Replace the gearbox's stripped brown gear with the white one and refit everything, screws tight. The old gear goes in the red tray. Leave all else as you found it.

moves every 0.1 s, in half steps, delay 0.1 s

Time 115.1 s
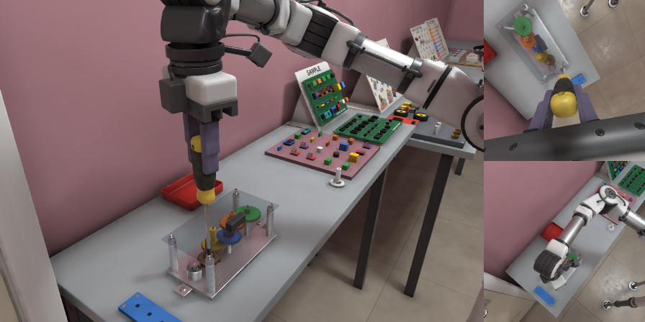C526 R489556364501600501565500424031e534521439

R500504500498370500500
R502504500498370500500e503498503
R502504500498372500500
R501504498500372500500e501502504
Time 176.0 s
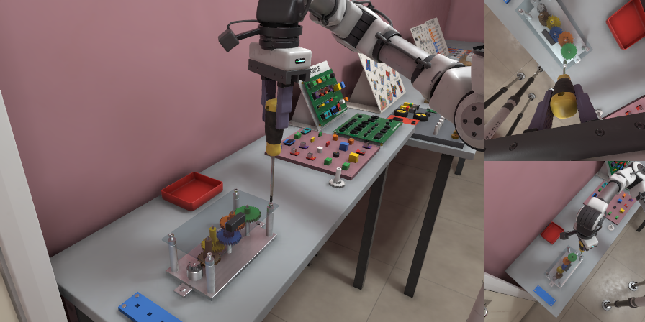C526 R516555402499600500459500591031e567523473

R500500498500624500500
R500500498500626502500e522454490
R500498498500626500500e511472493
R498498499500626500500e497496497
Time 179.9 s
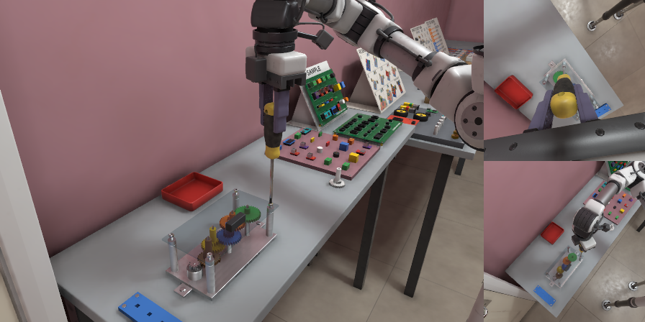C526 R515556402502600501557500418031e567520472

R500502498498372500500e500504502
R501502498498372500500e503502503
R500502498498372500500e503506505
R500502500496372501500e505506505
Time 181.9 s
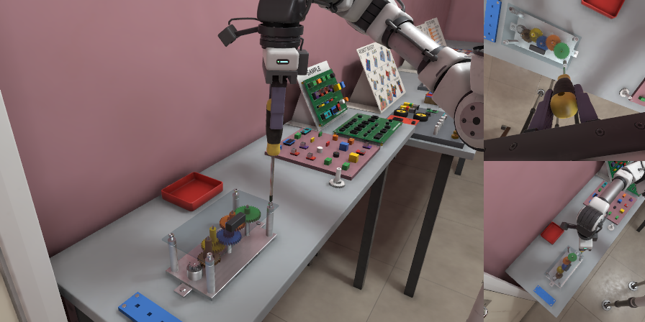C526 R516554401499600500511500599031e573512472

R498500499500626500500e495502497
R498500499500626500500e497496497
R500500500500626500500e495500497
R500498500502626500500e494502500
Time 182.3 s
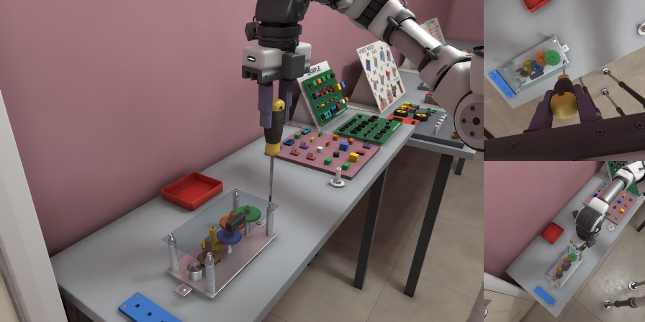C526 R516554401499600501583500556031e572511471

R498500500502626500500e495500497
R498500500500626500500e498502499
R498500500500626502500e498504500
R498500500500626502500e498502500
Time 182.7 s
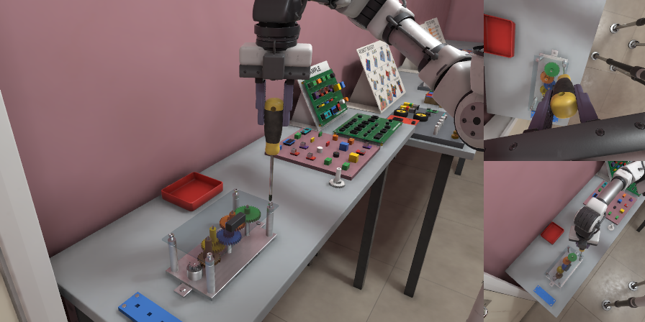C526 R515554401501600501596500472031e572511471

R498500500502626500500e500498500
R500500502500626500500e500504502
R500500502500626500500e506496500
R500500502500626500500e506496500
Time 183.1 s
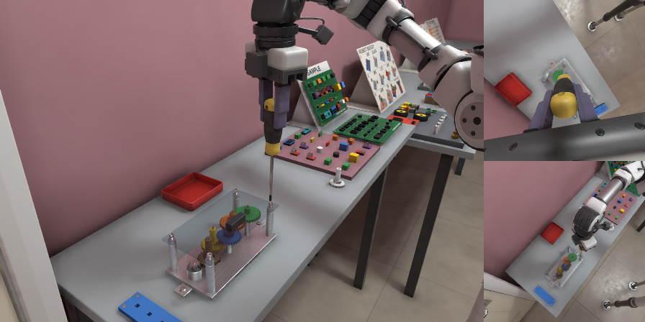C526 R515554401501600501541500409031e571511471

R500498502502626500500e502500501
R500498502502626500500e505500503
R500500502502626500500e501506504
R500500502500618500500e507498502
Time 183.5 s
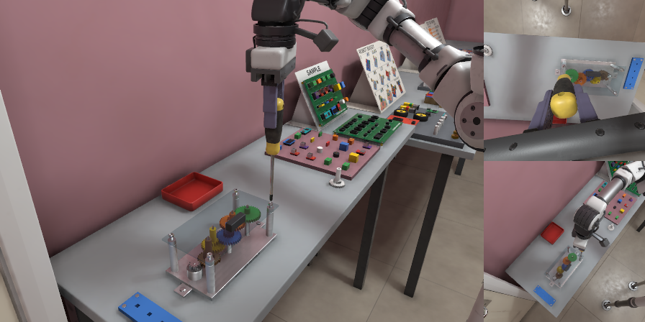C526 R515554402501600499457500410031e572511471

R500500502500578500500
R500500502500534500500
hold
hold
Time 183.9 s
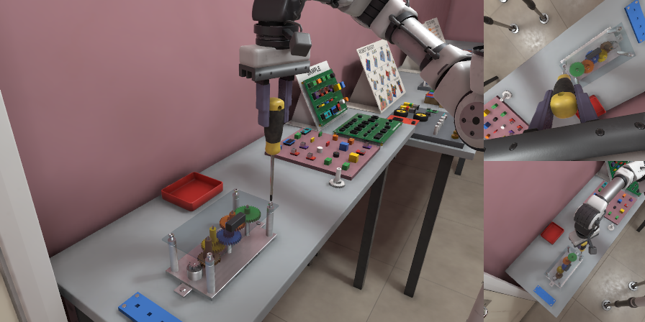C526 R515554402501600499415500447031e574510471

hold
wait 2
R501498498
hold
hold
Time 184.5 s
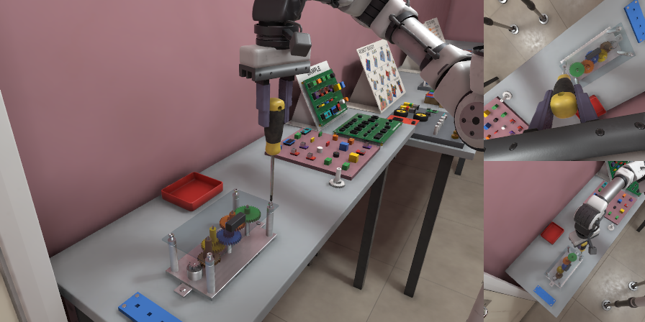C526 R516554402501600498415500447031e574510471

hold
R499504502
R499508502
R499510502
R500510500500492500500
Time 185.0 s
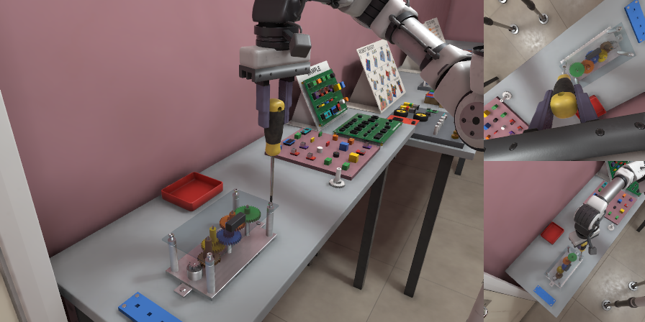C526 R515555402501600498415500447031e574510471

R500508500500452500500e483530506
R500504498500406500500e469552510
R500502498500380500500
R500502498500374498500e472542503
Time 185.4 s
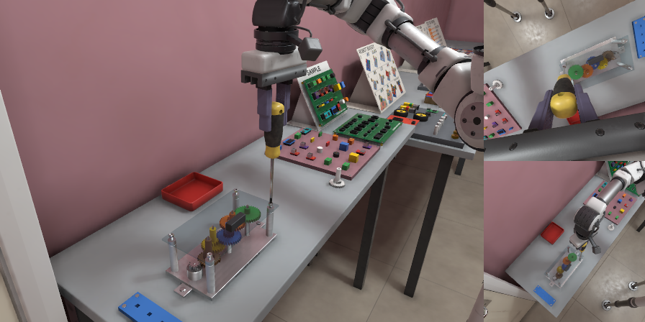C526 R515556402501600499435500424031e571515472

R500502498498372500500e485522500
R500502498498372500500e495502497
R500502498498372500500e498500499
R500502498498372500500e498502499
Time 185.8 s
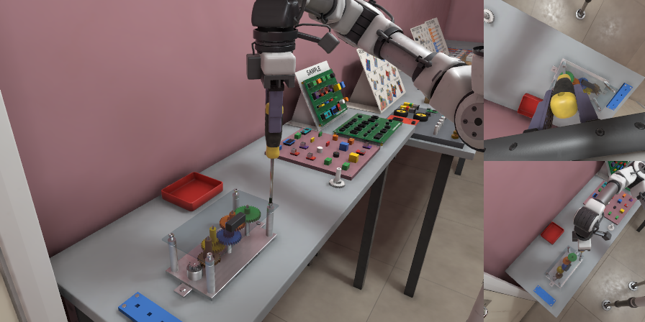C526 R515556402502600500517500401031e567520472

R500502498498372500500e502496500
R500502498498372500500e500502500
R501502498498372500500e500504502
R501502498498372500500e505500503
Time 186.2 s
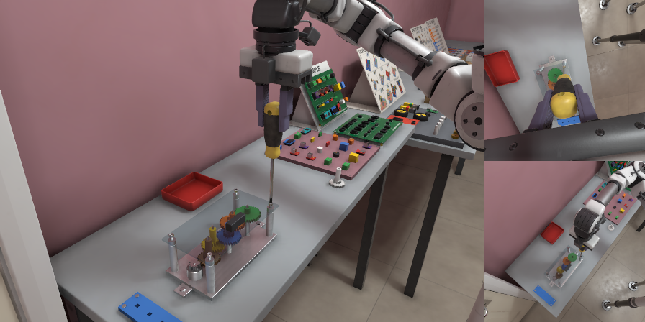C526 R515556401501600501581500441031e567520472

R501502498498372500500e503504505
R500502500498372500500e505504505
R500502500496372499500e509498504
R500502500496374499500e506508507
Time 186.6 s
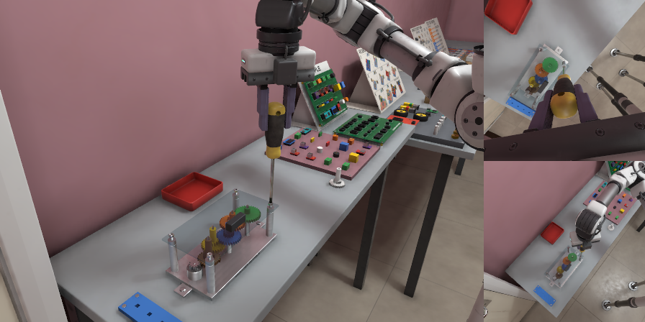C526 R516556401500600503594499535031e567520472

R502502500496374501500e505508505
R502502500498372500500e505504505
R500502500498372499500e503508505
R500502500498372499500e503508505
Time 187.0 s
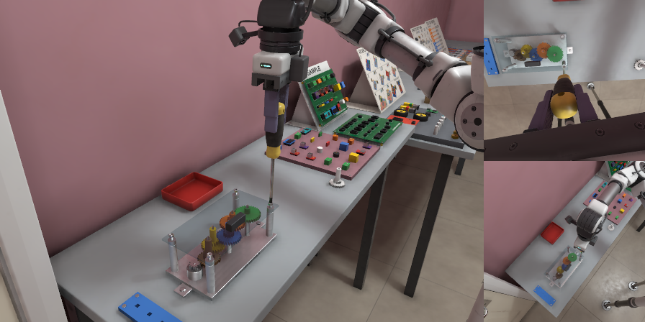C526 R516556402499600502543499590031e568520473

R500502500498372499500e495522505
R500502500496382499500
R500494500498426499500
R500488498498484499500
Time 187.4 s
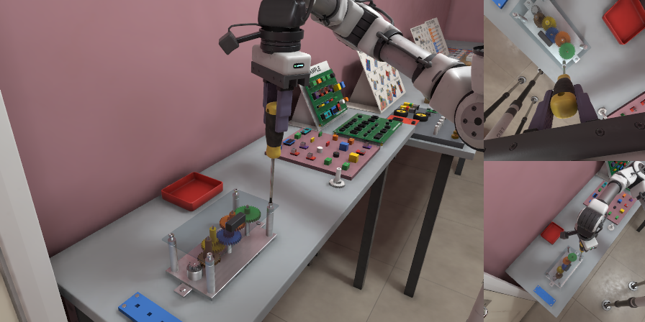C526 R516556402498600501458499591031e567524474

R500486498498550499500
R500492498500598500500e528446495
R500498498500622500500e530444495
R501498498500626502500
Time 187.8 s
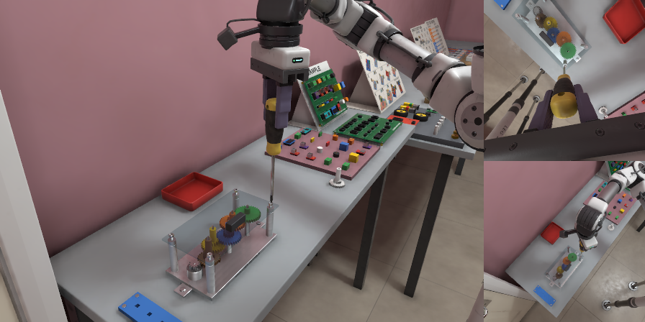C526 R516554402499600500469500595031e568520473

R500498498500626502500e522454490
R500500498500626500500e510474491
R498500499500626500500e497496497
R498500500500626500500e495500497
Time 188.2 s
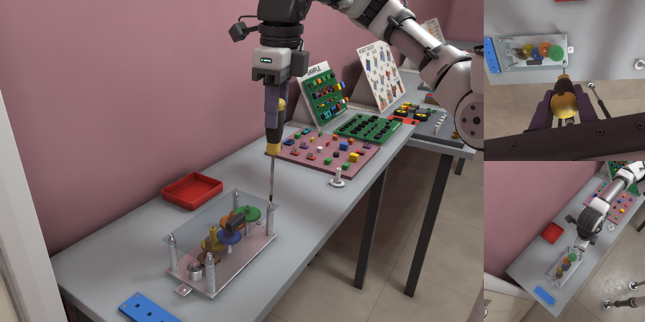C526 R516554401499600501552500585031e573511471

R498498500500626500500e497496497
R498500500500626500500e496502499
R498500500500624500500e496504499
R498500500502624501500e497498497
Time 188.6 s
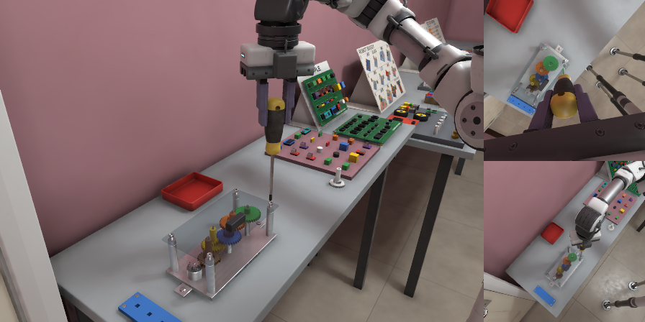C526 R516554401500600501599500515031e572511471

R498498500502626501500e498500499
R500498500500626500500e496504499
R500500500500626500500e500502502
R499500502500626500500e502500501
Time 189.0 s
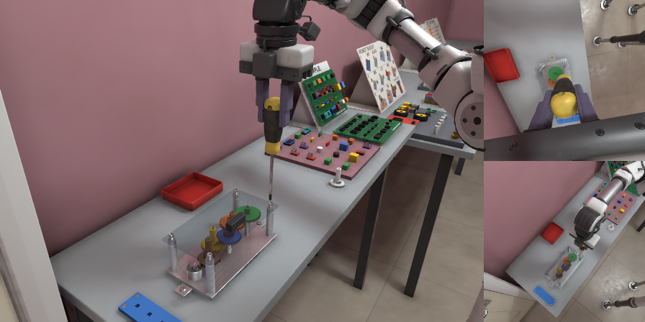C526 R515554401501600501576500435031e571511471

R499500502502626500500e504496501
R500500502500626500500e506496500
R500500502502626500500e505500503
R500500502502626501500e507500504
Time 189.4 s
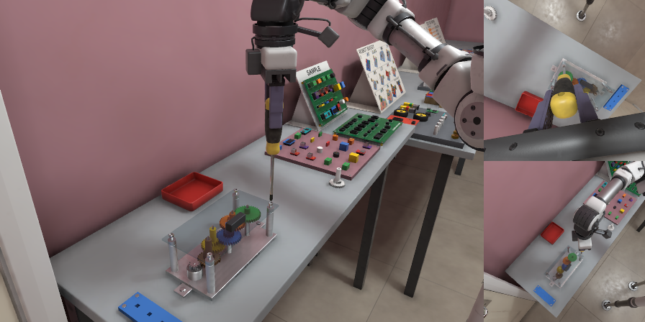C526 R515554402502600500510500400031e572511471

R500500502502626500500e501506504
R502500501500620500500e503504503
R502500501500578500500e501506504
R500500502500534500500
